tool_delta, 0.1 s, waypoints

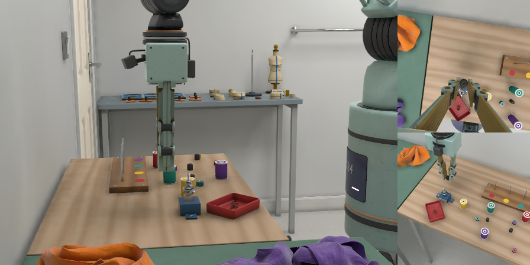R -73 266 1114, -1 100 -1, -13 0 99, 25. Camera 389, 0 19 98, 100 1 0

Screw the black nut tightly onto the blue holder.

R463499489500498502497
